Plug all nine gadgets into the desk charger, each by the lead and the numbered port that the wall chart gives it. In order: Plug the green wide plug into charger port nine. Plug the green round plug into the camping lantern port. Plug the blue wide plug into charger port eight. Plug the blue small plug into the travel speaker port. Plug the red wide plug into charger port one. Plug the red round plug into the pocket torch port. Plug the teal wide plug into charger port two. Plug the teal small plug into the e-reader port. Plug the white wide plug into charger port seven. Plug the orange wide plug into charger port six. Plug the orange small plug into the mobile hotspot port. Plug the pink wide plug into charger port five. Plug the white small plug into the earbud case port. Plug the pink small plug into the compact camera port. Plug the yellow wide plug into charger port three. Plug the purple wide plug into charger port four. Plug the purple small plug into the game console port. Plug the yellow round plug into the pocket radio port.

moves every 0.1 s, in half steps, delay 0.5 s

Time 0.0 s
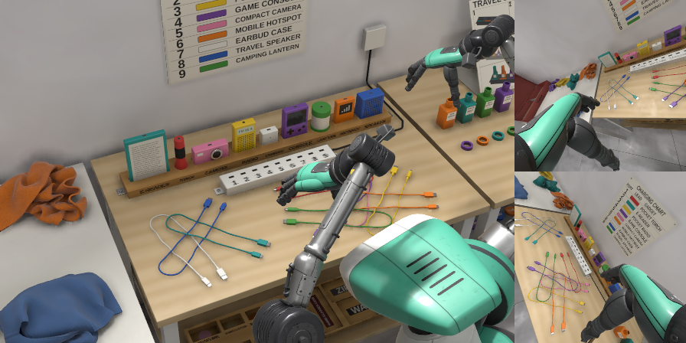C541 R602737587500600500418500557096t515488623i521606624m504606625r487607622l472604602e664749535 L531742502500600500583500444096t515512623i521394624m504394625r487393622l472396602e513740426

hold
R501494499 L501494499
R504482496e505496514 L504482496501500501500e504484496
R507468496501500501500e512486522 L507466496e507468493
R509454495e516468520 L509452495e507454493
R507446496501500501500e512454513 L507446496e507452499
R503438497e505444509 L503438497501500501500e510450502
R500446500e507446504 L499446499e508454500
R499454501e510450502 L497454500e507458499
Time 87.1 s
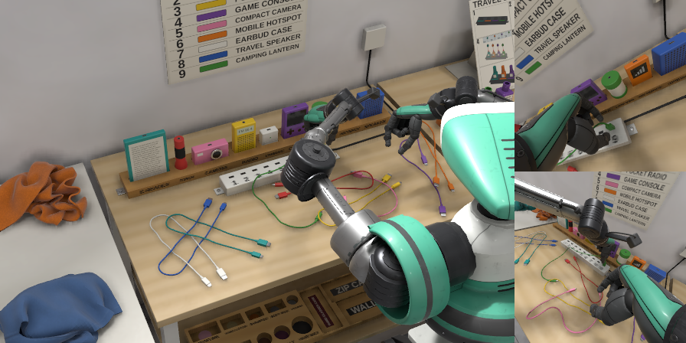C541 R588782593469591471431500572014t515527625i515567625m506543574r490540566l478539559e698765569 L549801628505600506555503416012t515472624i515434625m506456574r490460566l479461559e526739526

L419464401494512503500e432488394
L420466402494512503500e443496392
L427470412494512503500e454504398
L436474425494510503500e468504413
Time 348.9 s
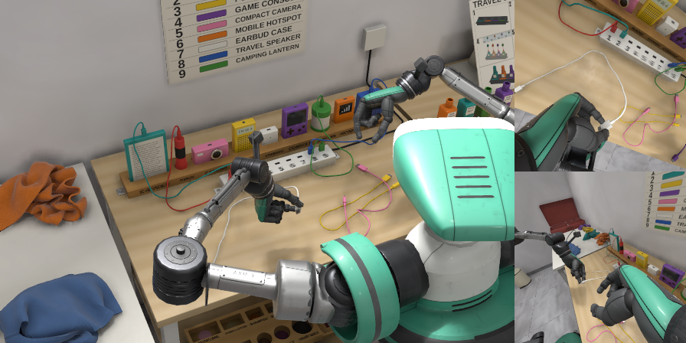C541 R566761577476567430405500532012t514528624i515565625m507544574r490540566l478539559e669758562 L526792553586549514551419471003t516466624i516440626m507455563r490458556l478458551e466739458

R482534492 L555490539522526468500
R487526495 L540492528515518475500
R493516496 L528494518509512483500
R497508497 L514498506506506492500
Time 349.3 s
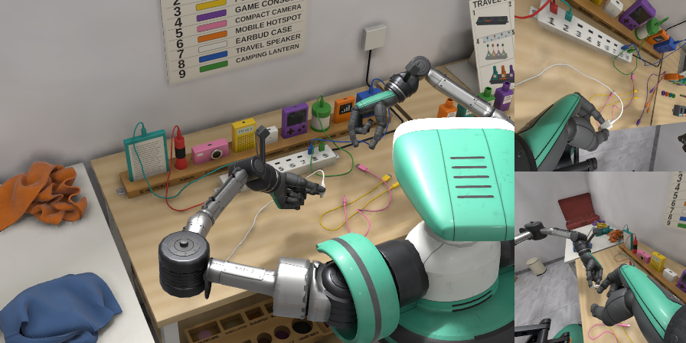C541 R564765575485567427402500519012t514528624i515565625m507544574r490540566l478539559e662760564 L540788563598521498516417446003t516466624i516440626m507455563r490458556l478458551e467746468

hold
L501500499
hold
hold
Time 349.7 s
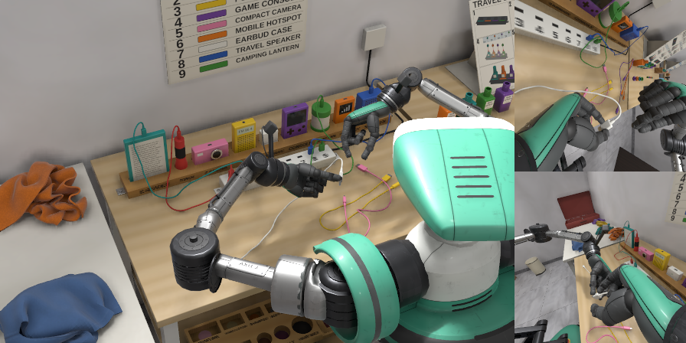C541 R560772574485567427402500519012t514528624i515565625m507544574r490540566l478539559e660763564 L550785569598502482490424435003t516466624i516440626m507455563r490458556l478458551e472756479

L500500500
L500502500
hold
hold
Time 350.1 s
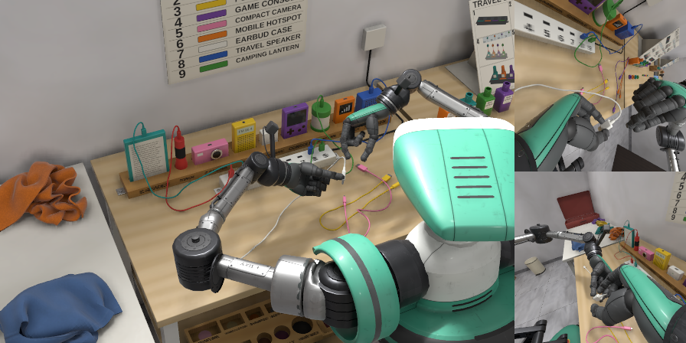C541 R560772574485567427402500520012t514528624i515565625m507544574r490540566l478539559e660764564 L552785569598500481487426434003t516466624i516440626m507455563r490458556l478458551e473758481

hold
hold
hold
R494502497
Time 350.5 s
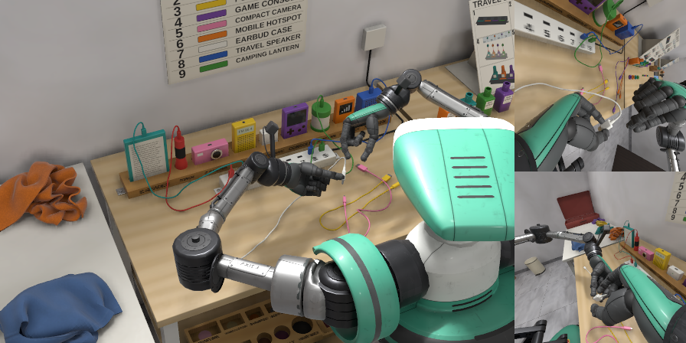C541 R560772574485567427402500520012t514528624i515565625m507544574r490540566l478539559e660764564 L552785570598500481487426434003t516466624i516440626m507455563r490458556l478458551e473758481

R489504494
R481510491503498500500
R478514491
R478522494501498501500
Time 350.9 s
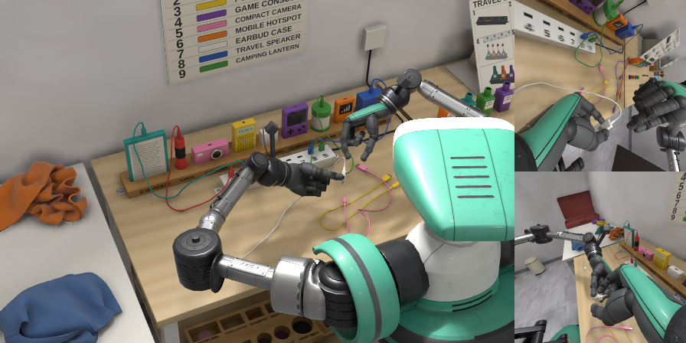C541 R560772574485567427402500520012t514528624i515565625m507544574r490540566l478539559e660764564 L552785570598500481487426434003t516466624i516440626m507455563r490458556l478458551e473758481

R482528498501498501500e490506501
R489530500 Le499492501
R494526500
R499524499
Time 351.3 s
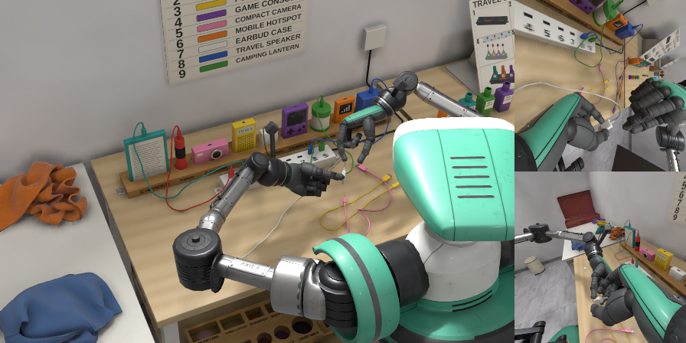C541 R557774572486568428402500519012t514528624i515565625m507544574r490540566l478539559e659764564 L552785570598500481487426434003t516466624i516440626m507455563r490458556l478458551e473758481

R499520496
R500514494
R500508494
hold
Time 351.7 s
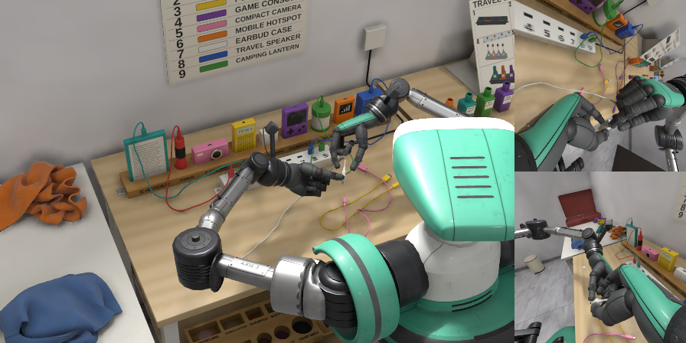C541 R554779572486568428402499518012t514528624i515565625m507544574r490540566l478539559e657766565 L552785570598500481487426434003t516466624i516440626m507455563r490458556l478458551e473758481

Rm499499501
R499500499
hold
Rm500500501
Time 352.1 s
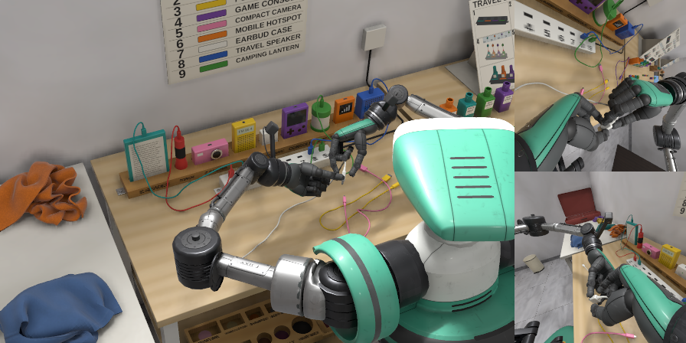C541 R554783572486568428402499518012t514528624i515565625m507544574r490540566l478539559e657768564 L552785569598500481487426434003t516466624i516440626m507455563r490458556l478458551e473757481

hold
hold
hold
Rm500501501
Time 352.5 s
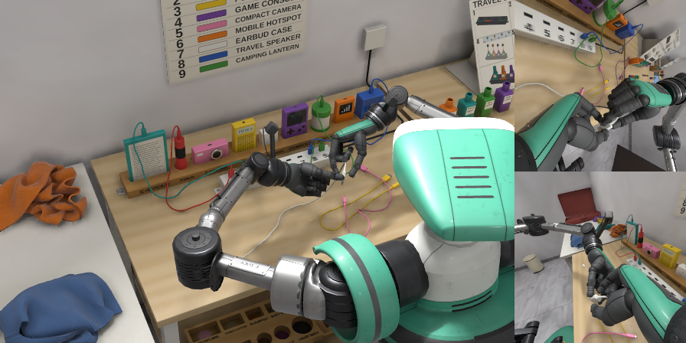C541 R554783571486568428402499518011t514528624i515565625m506543574r490540566l478539559e657768564 L552785569598500481487426434003t515466624i516440626m507455563r490458556l478458551e473757481

hold
hold
R501500499503500500500i500501500
R502498496507502502500t500504500i500497500
R503498494513502505500m500499500
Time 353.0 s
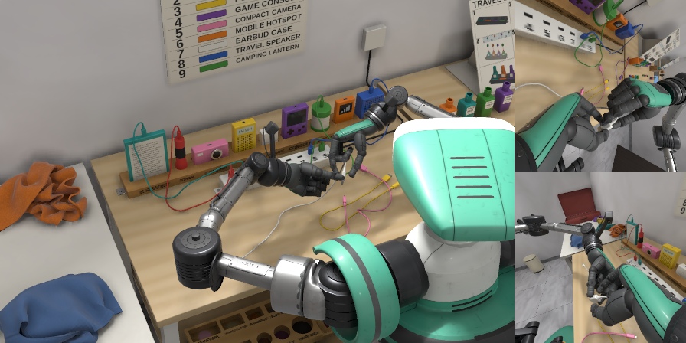C541 R554783571486568428402499518011t514528624i515565625m506543574r490540566l478539559e657768564 L552785569598500481487426434003t515466624i516440626m507455563r490458556l478458551e473757481

R502498496t500504500i500496500m500500499
R500498497504500502500t500503500i500496500m500501500
Rt500503500i500496500m500500501
Rt500503500i500496500m500500501
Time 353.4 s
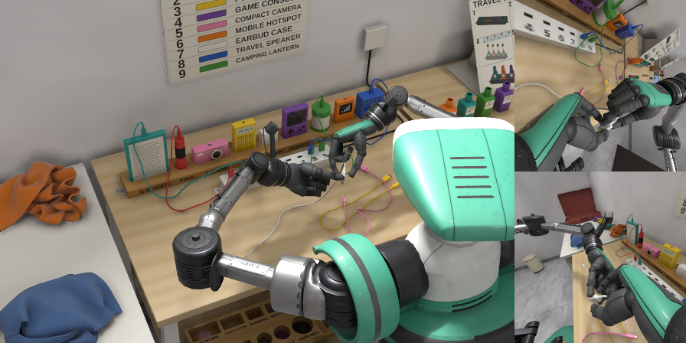C541 R554783571486568428402499518012t514528624i515566625m506544574r490540566l478539559e657768564 L552785570598500481487426434003t515466624i516440626m507455563r490458556l478458551e473757481

R501500499t500503500i500496500
Rt500503500i500496500 Lt503489497r500499499
Rt500504500i500499500
Rt501500500i500498500
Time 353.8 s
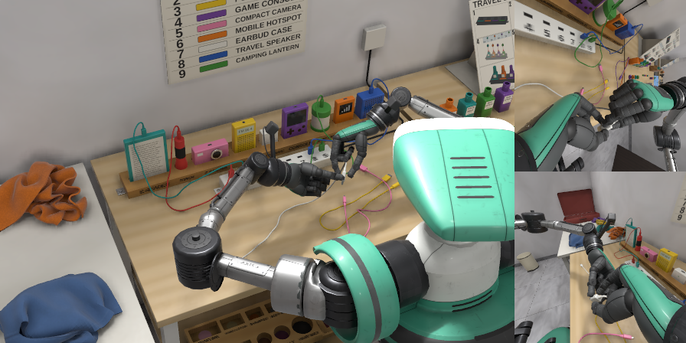C541 R554783571484572433402495519005t515533624i515562625m506544573r490540566l478539559e659767564 L552785569598500481487426434003t515466624i516440626m507455563r490458556l478458551e473757481

Rt501505498i501493498m500500499r500500499 Lt503487496
Rt501509497i502489496m500500497r500500497l501501498
Rt501510497i502488496m500500497 Lt503490497i501509497
Rm500500497r500500497l501501497 Lt501497499i500503499
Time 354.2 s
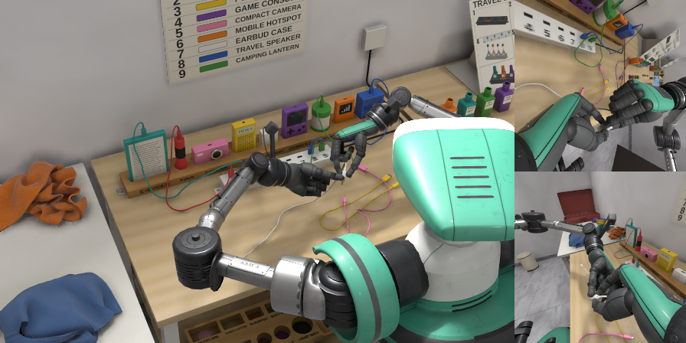C541 R554783571484572433402495519000t515536624i516558626m506543574r490540566l478539559e659767564 L552785569598500481487426434003t515466624i516440626m507455563r490457556l478458551e473757481

Rm500500497r500500497 Lt500501500i500499500
Rm500500497r500500497l500500498 Lt500501500i500499500
Rm500500497r500500497l500500498 Lt500502500i500498500
R500500500 Lt500502500i500498500
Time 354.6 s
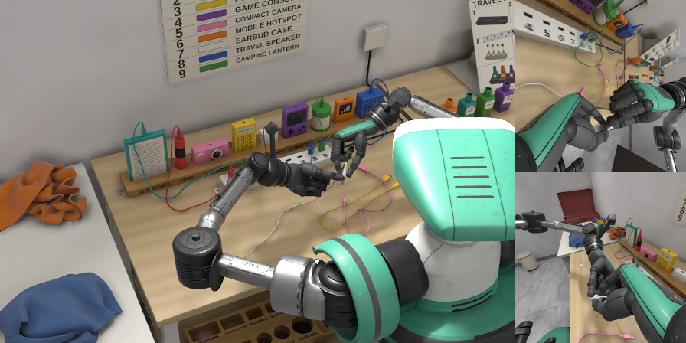C541 R554783571484572433402495519000t515537624i516557626m506544572r490540565l479539559e659767564 L552785569598500481487426434004t515466624i516440626m507455563r490457556l478458551e473757481

Rm500500497r500501497l500501498 Lt500505500i500494500m500500502r500501501l500501501
Lm500499504r500501502l500500503
Rm500500497r500501498l500501498 Lm500501505r500502506l500501504
Li499500499m500502507r500501504l501503504
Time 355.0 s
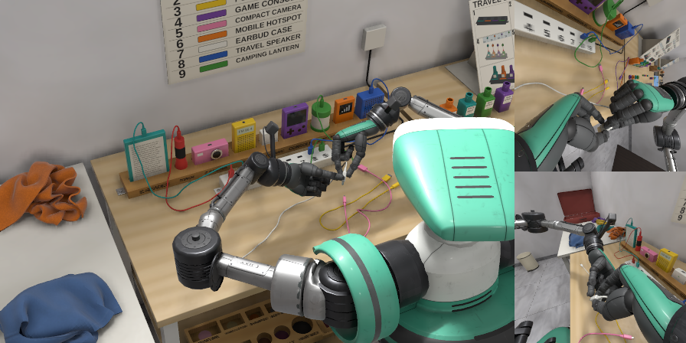C541 R554783571484572433402496518000t515537624i516556626m506544568r490540561l479540556e659767564 L552785570598500481487426434006t515468624i516439626m507455563r490457556l478458551e473757481

Rm500501498r500501499l500501498 Lr500503504l501502505
Lm499499503r500502503
Lm499500502r500501503
Rr499501499 Lm500500502l500500502
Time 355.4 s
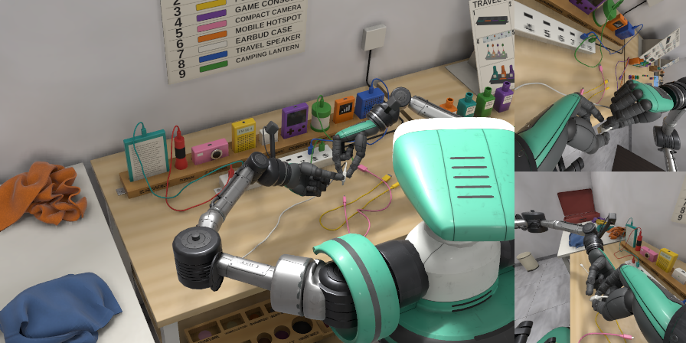C541 R554783571484572433402496518000t515537624i516556625m506544565r490541558l478541553e659767564 L552785570598500481487426434013t515472624i516434626m507454565r490458557l478459552e473757481

L500500500m500500502r500500502
L497502497m500500502r500499501
L493504496r500499501
L485508492r500499501
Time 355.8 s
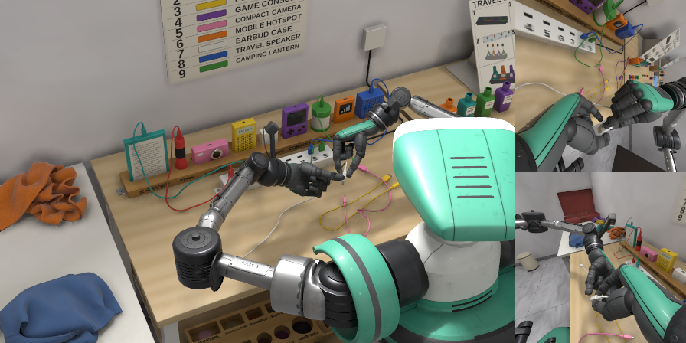C541 R554783571484572433402496519000t515537624i516556625m506545563r490542557l478542551e659767564 L552785570598500481487426434013t515473624i515433625m507456571r490461563l479461558e473757481

R500500500 L475512491
R498502507503506497500 L458516490
R494504517507512493500 L444514492501500501500
R488506531513522488500 L435510495504502507500
R480508543520530484500 L438504498509504513500
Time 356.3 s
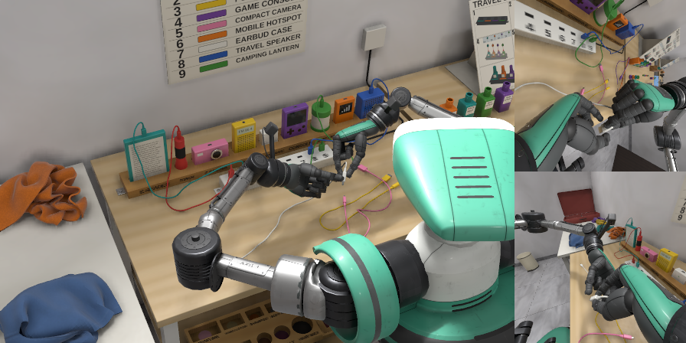C541 R554783571484572433402495519000t515537624i516556625m506545563r490542556l478542551e659767564 L551786569598500481487426434013t515473624i515433625m506457574r490460565l478461560e472757481

R475510556526540478500 L452496501518506522500
R472512564531546474500 L467490500524508529500
R471514568532548473500e473454515 L483484499528510536500e492466491
R469514570532548473500 L490482498530510538500e493464490
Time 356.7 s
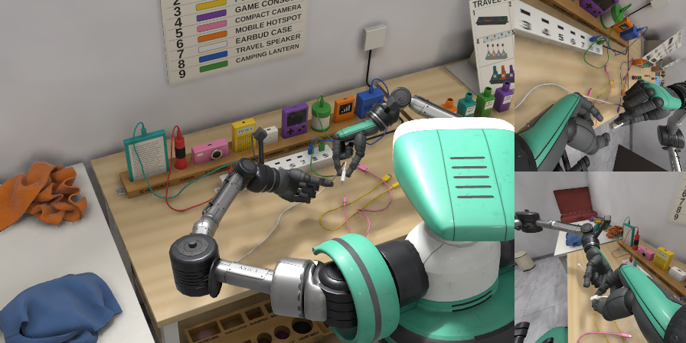C541 R554784572483574435403497522000t515537624i516556625m506545563r490542556l478542551e659767564 L543789568598500481487426434013t515473624i515433625m506457574r490460566l478461560e471759477

R469514570532548473500 L493480498531510539500e493466487
R468516568532550473500 L494482497531510539500e494470484
R466518570532548473500 L496484496531510539500
R466518570532544476500 L494484497531510539500
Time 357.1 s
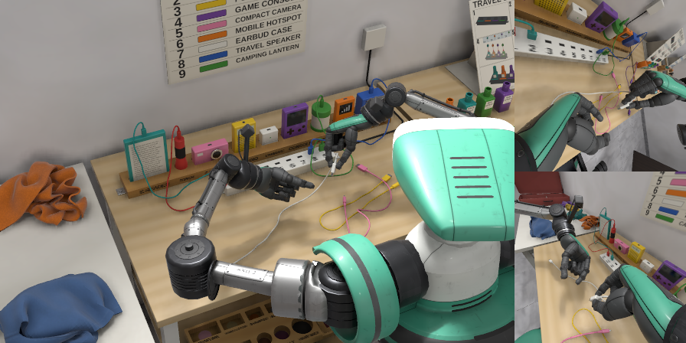C541 R549787584480586452411505546000t515537624i516556625m506545563r490542556l478542551e657761566 L533789567596516478495432426013t515473624i515433625m506457574r490460566l478461560e470756475

R466520570528538480500 L494482497531508539500
R468522568520530484500 L496482496531510539500
R471528565513518491500 L497484494531510539500
R475534556507510496500 L499486496530510538500
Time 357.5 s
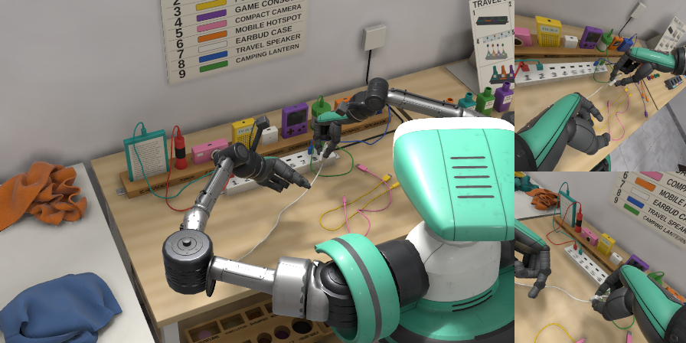C541 R543791599486596477433508574000t515537624i516556625m506545563r490542556l478542551e647753568 L531787567586546479505450414013t515473624i515433625m506457574r490460566l478461560e469750473

R483536540503504497500 L499486496527508535500
R488530528 L499488496524508529500e499480487
R494526514 L499492496518506522500e499488490
R498518504 L499494496511504515500e499494493
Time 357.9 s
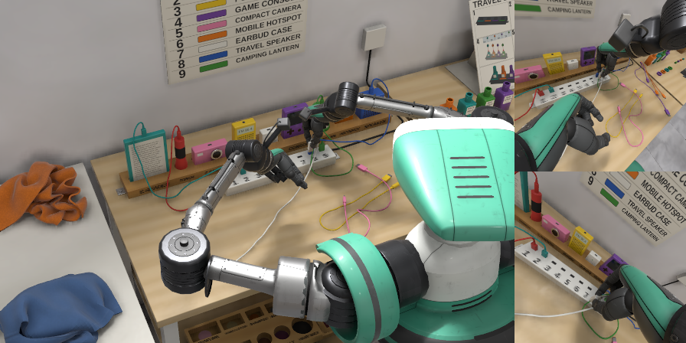C541 R536795614497600497455502589000t515537624i516556625m506545563r490542556l478542551e631750568 L529785567568572487510473404013t515473624i515433625m506457574r490460566l478461560e468745469

R500508500
L500498500
hold
hold
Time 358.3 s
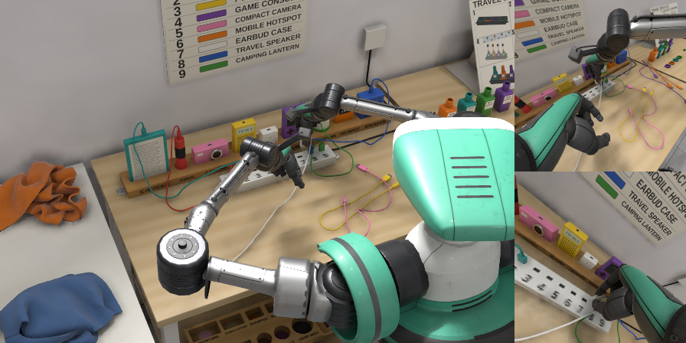C541 R532801623500600499459501591000t515537624i516556625m506545563r490542556l478542551e621752566 L528783566548588499508494400013t515473624i515433625m506457574r490460566l478461560e467742466

hold
R497504500501500499500
R494510500503500494500
R493514498
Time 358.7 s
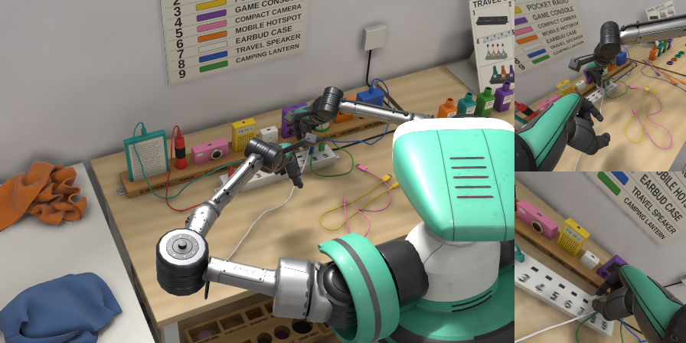C541 R532804624500600500459500591000t515537624i516556625m506545563r490542556l478542551e621754566 L527782566542591502506500400013t515473624i515433625m506457574r490460566l478461560e467741465

R496514498
R499512499
R500508500
R500504500
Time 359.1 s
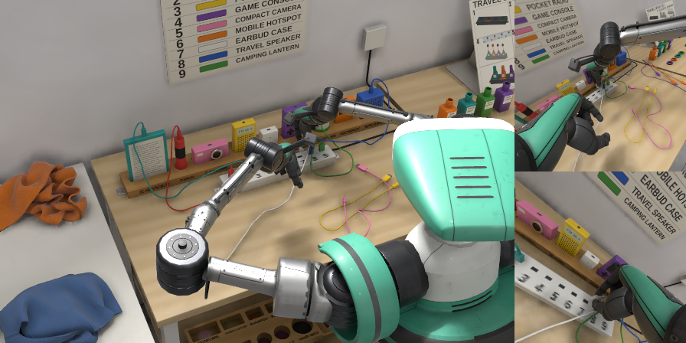C541 R532805624500600500459500591000t515537624i516556625m506545563r490542556l478542551e620754566 L527782566542591502506499400013t515473624i515433625m506457574r490460566l478461560e467741465

hold
hold
hold
hold
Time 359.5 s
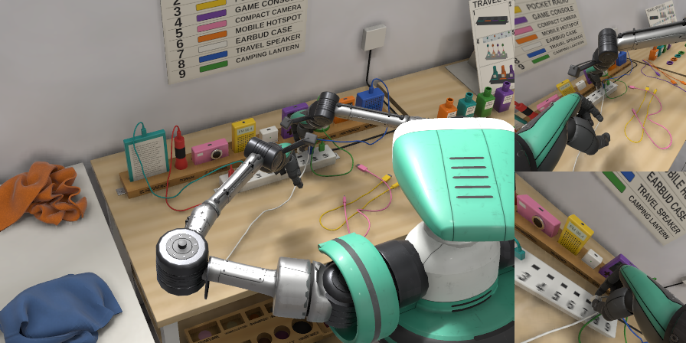C541 R531807624502600501459500591000t515537624i516556625m506545563r490542556l478542551e618755565 L527782566542591502506499400013t515473624i515433625m506457574r490460566l478461560e467741465

hold
hold
R501502499503502503500
R501506499504506504500t501513496i502487495r500501500e507496502
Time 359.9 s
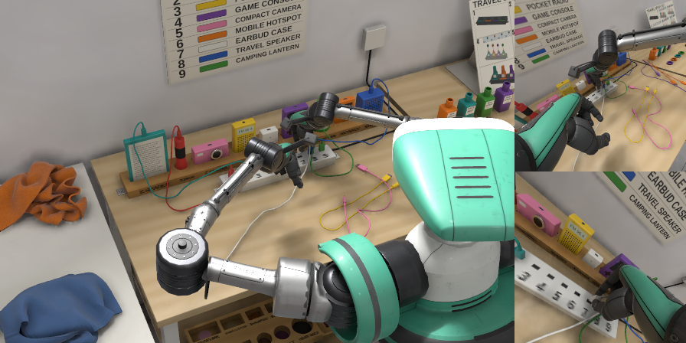C541 R531808624502600501459500591000t515537624i516556625m506545563r490542556l478542551e618755565 L527782566542591502506499400013t515473624i515433625m506457574r490460566l478461560e467741465

R503508500503506503500
R500506500501504501500
R500508500500504500500
R500508500
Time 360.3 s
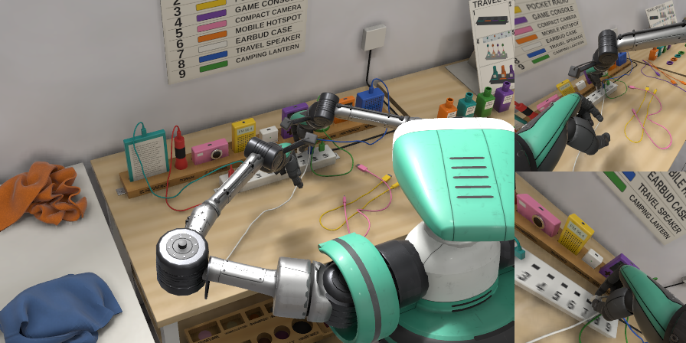C541 R531808624502600501459500591000t515537624i516556625m506545563r490542556l478542551e618755565 L527782566542591502506499400013t515473624i515433625m506457574r490460566l478461560e467741465

R500510500
R501516499500502500500
hold
hold
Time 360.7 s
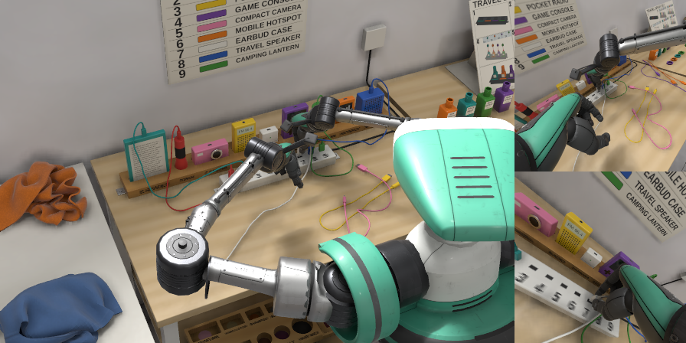C541 R531809624500600503462497593000t515537624i516556625m506545563r490543556l478542551e619755565 L527782566542591502506499400013t515473624i515433625m506457574r490460566l478461560e467741465

hold
R504508504
R506504503t501511496i502489496
R504500502499498499500i502490496
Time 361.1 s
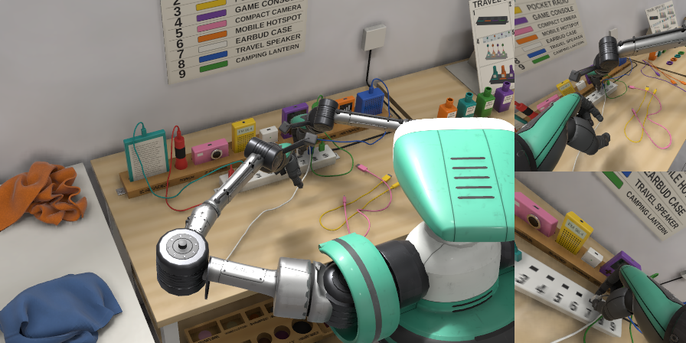C541 R530810623499600503464497593000t515537624i516556625m506545563r490543556l478542551e618755565 L527782566542591502506500400013t515473624i515433625m506457574r490460566l478461560e467741465

R504496502499496499500t501510497
R501490501500494500500i501491497
R500484500500494500500t501509497
hold
